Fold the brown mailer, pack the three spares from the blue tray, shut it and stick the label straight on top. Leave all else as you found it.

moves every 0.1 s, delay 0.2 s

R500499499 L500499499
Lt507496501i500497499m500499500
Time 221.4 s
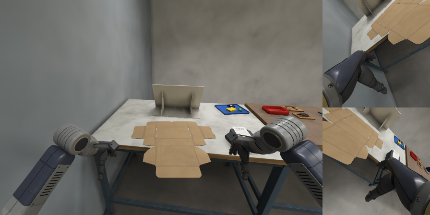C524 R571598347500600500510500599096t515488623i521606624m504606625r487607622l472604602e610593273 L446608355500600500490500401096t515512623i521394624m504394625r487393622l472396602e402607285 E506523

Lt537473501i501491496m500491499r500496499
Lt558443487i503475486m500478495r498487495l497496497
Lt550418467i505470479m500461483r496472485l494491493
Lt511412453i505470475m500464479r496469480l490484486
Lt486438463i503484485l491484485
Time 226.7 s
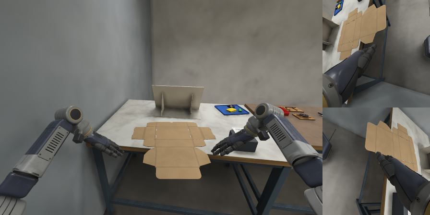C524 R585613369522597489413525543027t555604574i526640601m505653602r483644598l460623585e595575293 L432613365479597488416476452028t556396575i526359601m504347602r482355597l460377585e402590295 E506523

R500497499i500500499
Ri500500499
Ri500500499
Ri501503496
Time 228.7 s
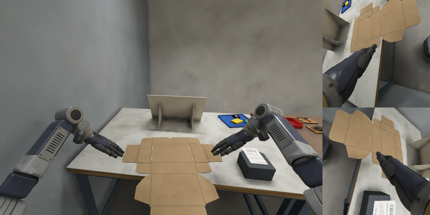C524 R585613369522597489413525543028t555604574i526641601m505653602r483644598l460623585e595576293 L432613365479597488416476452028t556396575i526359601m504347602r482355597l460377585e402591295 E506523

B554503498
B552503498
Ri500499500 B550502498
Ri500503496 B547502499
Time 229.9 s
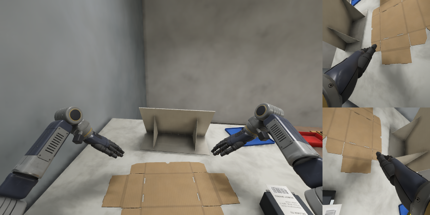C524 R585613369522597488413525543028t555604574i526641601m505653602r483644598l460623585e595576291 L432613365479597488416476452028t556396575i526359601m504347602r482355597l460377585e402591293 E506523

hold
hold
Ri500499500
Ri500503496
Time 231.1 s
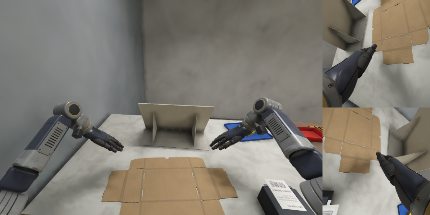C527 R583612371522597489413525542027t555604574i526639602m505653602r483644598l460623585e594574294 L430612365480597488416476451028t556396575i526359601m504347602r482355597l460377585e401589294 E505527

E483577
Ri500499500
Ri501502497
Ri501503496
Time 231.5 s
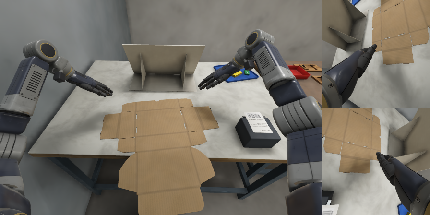C548 R571603381523597491410525535028t555604574i526641600m505653602r483644598l460623585e588566306 L419603362481597486421476444028t556396575i526359601m504347602r482355597l460377585e396581290 E501547

hold
hold
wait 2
R501520496 L502520497
R502540494 L503540494
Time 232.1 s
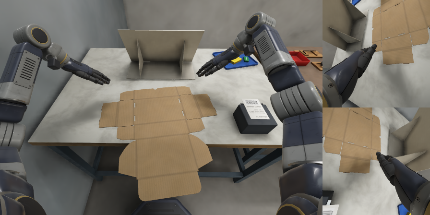C550 R570602382523597491409525534028t555604574i527640601m505653602r483644598l460623585e587565307 L418602362481597486421476443028t556396575i526359601m504347602r482355597l460377585e395580289 E500550

R503544494 L503544494
R502537494 L503537495500501501500
R501527495 L502527496
R500519497 L501519497
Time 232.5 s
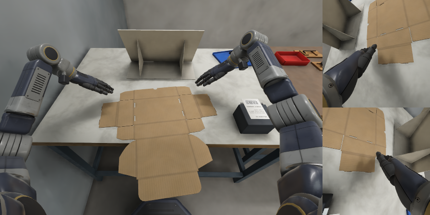C550 R570618380523597491409525534028t555604574i527641601m505653602r483644597l460623585e589573304 L419618360481597485421476444028t556396575i526359601m504347602r482355597l460377585e396588286 E500550

R499515497 L501515498
R499514497 L501514498e501505497
R499514498 L501514498e500504496
R499513498 L501513498
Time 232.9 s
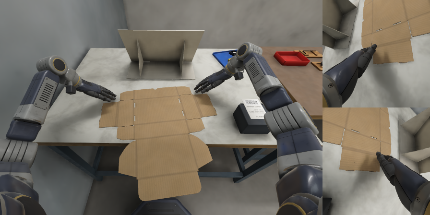C550 R570627379523597491409525534028t555604574i527641601m505653602r483644597l460623585e589579303 L419627360480597486421475444028t556396575i526359601m504347602r482355597l460377585e398594283 E500550

R499508498 L501508499
Ri500503496m500501500
Ri500503496m500501500 Lm501501501
Ri501503495m500499502 Li501497496
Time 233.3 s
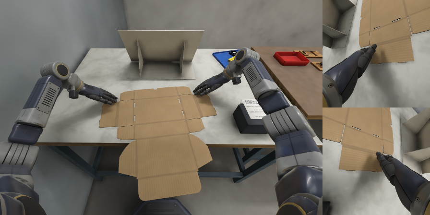C550 R570631379522597492409524534028t555604574i526641600m504654600r483644597l460623585e588582302 L419631360480597486421476444029t556396575i526359600m504346601r482355597l460377585e398596282 E500550

R499501498i501503495 L502501498i501497495m501502502
R494499492i501503495 L508500493i501496494
R490498485500500499500i501503494e510508491 L513499490
R494499482500502499500i500500499 L510499494499502501500
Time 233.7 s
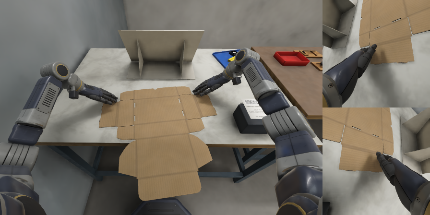C550 R570631379522597492409523535029t555604574i526642599m504655600r483644597l460623585e589582302 L420631360481597487421477444029t556396575i526359600m504346601r482355597l460377585e398596282 E500550

R500499483499504499500m501498502 L504499502499504501500i500499498m501502503
R502500479499505500500i500499500m502498502 L502499509499507500500i500500499
R502500475500507500500i500503496 L501500513500508500500m502501501
R502501477499506499500 L501501511500507501500i500499499m502500500
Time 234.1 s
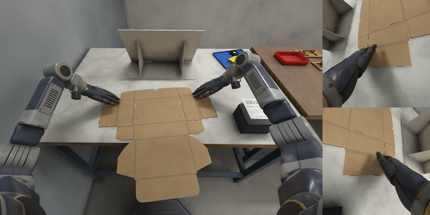C550 R568630372522597491411524539028t555604574i526640601m503654602r483644597l460623585e594587296 L423630359480597487419476447028t556396575i527358600m503347603r482355597l460377585e398597282 E500550

R501501483499504499500i500505494m503499501 L502500507499505501500i500499499
R500500490499502500500i500504495 L501500504499503501500m500499499
R500500496i500499500 Li500498498
Ri500499500m503499501 Li500498497
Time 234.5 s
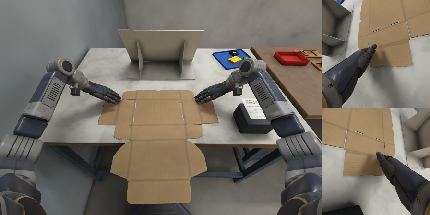C550 R568630363521597489415524546028t555604574i526641600m503653602r483644597l460623585e599593288 L423630363479597489414477454028t556396575i527359600m505348604r482355597l460377585e400593286 E500550

Ri500499500m503499501 Li500499498m499499498
R500497499i501505494 L501497499
R499481500499500499500i501506493 L502480499i500499499m499498498
R495464502500501500500m502500501 L503464495500501501500i500499499m499500500
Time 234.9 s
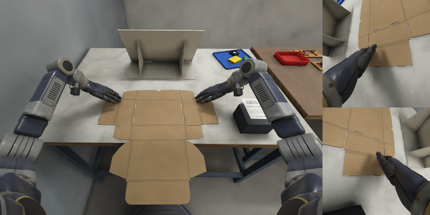C550 R568630363520597489415523546026t555604574i526638603m504653603r483644597l460623585e599593287 L423630364479597489414476454028t556396575i527360601m505348603r482355597l460377585e400593287 E500550

R484469507500507502500i500503496m499501499e497484513 L510470481500505501500m499500500
R472486512499513503500i500499500m498501499 L518486468500508501500i500498498m500500501e493505488
R464496516499516504500 L523496460499509501500i500498497
R461500518500517505500i500499500 L524500457499510501500i500499498
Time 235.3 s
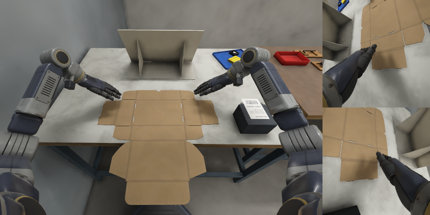C550 R563620365518597487418522552028t555604574i526642599m506653603r483644597l460623585e599589291 L426620358477597490412475459028t556396575i527359600m504347602r482355597l460377585e398590287 E500550

R460501518500517506500i501504495 L525501456499510501500
R460501518500517506500 L525501456499510501500i500500499e495509484
R460501518500517505500 L526501456499511501500i500500499e486497484
R460501518500518505500 L525501455499511501500i501496495e486494486
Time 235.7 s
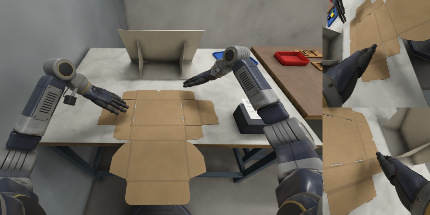C550 R546620373506598482432517572027t555604574i526639602m504653602r483644597l460623585e591589297 L437619340474596494408473472028t556396575i526360601m504346602r482355597l460377585e397597279 E500550

R460501517500518505500i500503496 L525501455499510501500e489494488
R461501517501517505500 L526501455499510501500e491494491
R461501517501517506500 L526501456499510501500e496500494
R461501517500518506500 L525501456499510501500i500497496e497498497
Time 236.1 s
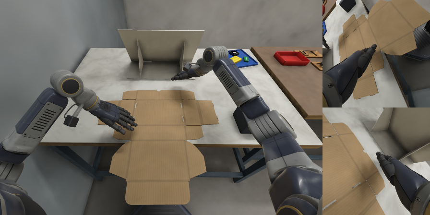C550 R527620381494598481453514587028t555604574i527640601m504653602r483644597l460623585e581588303 L448620321471596498405471488028t556396575i527360601m504346602r482355597l460377585e392596272 E500550

R461501518500518505500 L525501456499511501500e496492501
R463501516500516505500 L524501459499510501500e499495505
R477500509501510503500 L515501474499506500500
hold
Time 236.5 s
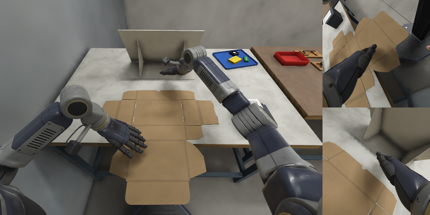C550 R509621390481597484477512597028t555604574i526640601m504653602r483644597l460623585e570586308 L459621302469595502405469504028t556396575i527359601m504346602r482355597l460377585e389594270 E500550

hold
hold
hold
hold
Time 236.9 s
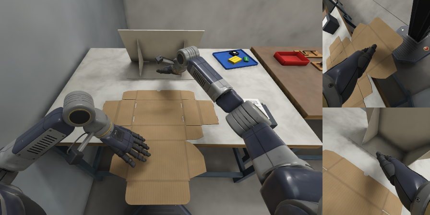C550 R505621391478597486482510598028t555604574i526640601m504653602r483644597l460623585e565585309 L461621298469595502405469507028t556396575i526359601m504346602r482355597l461377585e390594271 E500550

Rt501500500
Rt503498501i499485509m500490508r500497504l500499501
Rt506496502i498460512m500466517r501479514l501490508
Rt505495504i497447506m500446512r503454516l504471514
Rt506495503i498458494m500447502r504446504l506456508
Rt505496502i499480493m500465492r503458494l506460498
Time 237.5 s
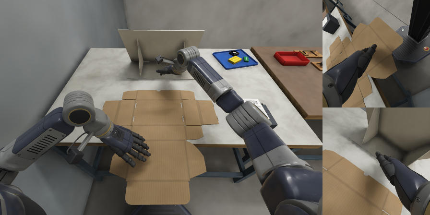C550 R505621391478597486482510598014t558602575i525623611m504640612r483639603l461621588e565585309 L461621298469595502405469507028t556396575i526359601m504346602r482355597l461377585e390594271 E500550

Rr501478492l503477494
Rt502498502i500498498l501491497
Rl501496498
R501505498 L501503499
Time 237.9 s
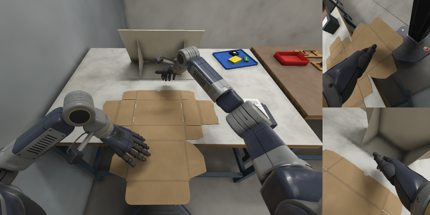C550 R505621391478597486482510598000t564597578i523582606m505585611r487581607l467573593e565585309 L461621298469595502405469507028t556396575i526359601m504346602r482355597l461377585e390594271 E500550

R501514497 L501511499
R502519496 L500515499
R502518496 L500515499
R501513496 L500513499
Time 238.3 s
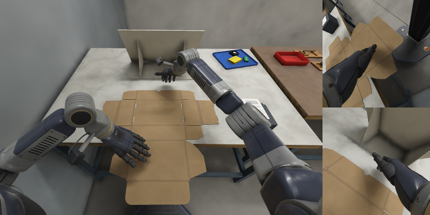C550 R506625391478597486482510598000t565596580i523581605m505584611r487578606l468569591e566588308 L462624298469595502405469507028t556396575i526359601m504346602r482355597l461377585e390596269 E500550

R500508496 L501511499
R500504495 L501509499m500503503
R500501493 L500506499
R501500490e507502497 Lm500502501
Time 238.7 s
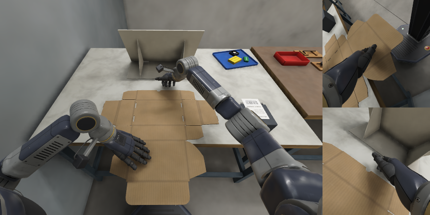C550 R506631390478597486482510598000t565596580i523581605m505584611r487578606l468569591e566591307 L462629298469595502405469507028t556396575i526359601m505346602r482355597l461377585e391598267 E500550

R501500486 Lm500499498
R501499484
R501499485
R500499489 L501496499
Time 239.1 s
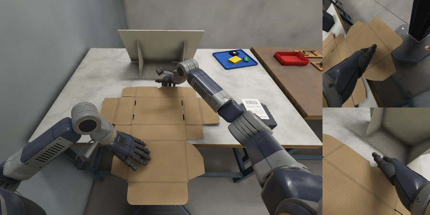C550 R506631385478597486482510598000t565596580i523581605m505584611r487578606l468569591e570594304 L461631298469595502405469507028t556396575i526359601m505347602r482355597l461377585e391599265 E500550

L501490499m500500501
R500499498 L501486500
L501486501500499500500
L503487505500496499500
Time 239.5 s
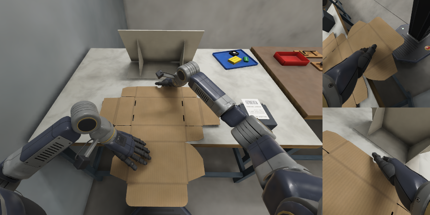C550 R506631381478597486482510598000t565596580i523581605m505584611r487578606l468569591e571595303 L462629298469595502405469507028t556396575i526359601m504346601r482355597l461377585e391598267 E500550

L506488510501492499500
L509490516501488498500m500500499
L511491520501485497500
L512492523501483497500m500500499
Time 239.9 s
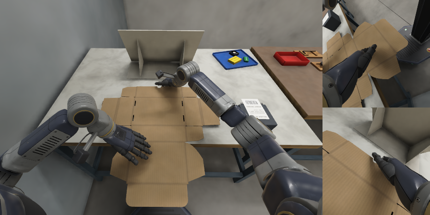C550 R506631381478597486482510598000t565596580i523581605m505584611r487578606l468569591e571595303 L463623301471596500404471499028t556396575i526359601m504347602r482355597l461377585e392596272 E500550

L513493523501483497500e506496515
L512497523501483497500
L512500523502483497500
L512503523502484497500
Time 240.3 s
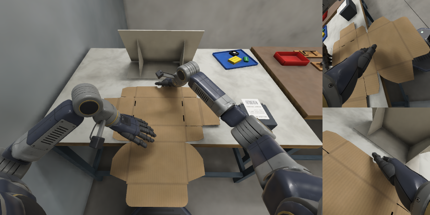C550 R506631381478597486482510598000t565596580i523581605m505584611r487578606l468569591e571595303 L469620312476597494407475474028t556396575i526359601m504347602r482355597l461377585e395595278 E500550

L512506523501484497500
L511508521501484497500
L510509518502486497500
L508510513502490498500
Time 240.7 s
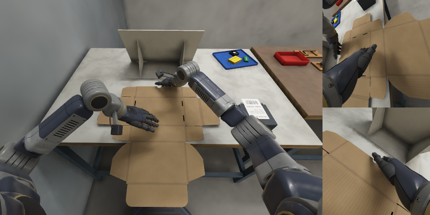C550 R506631381478597486482510598000t565596580i523581605m505584611r487578606l468569591e571595303 L474621321481598490414479454028t556396575i526359601m504347601r482355597l461377585e398597281 E500550

L505513508501494499500
L502515504
L501516500500499500500e500506494
L500517499m500500501e499506493
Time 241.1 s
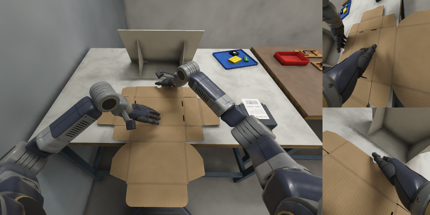C550 R506631381478597486482510598000t565596580i523581605m505584611r487578606l468569591e571595303 L477626327486598489422482440028t556396575i526359601m504347601r482355597l461377585e401600282 E500550

L500518499m500501502e500507492
L500515499m499502502
R499499499500500501500i500499500 L500511499m499504505
Rl500498499 L501509499497500503500i500498496
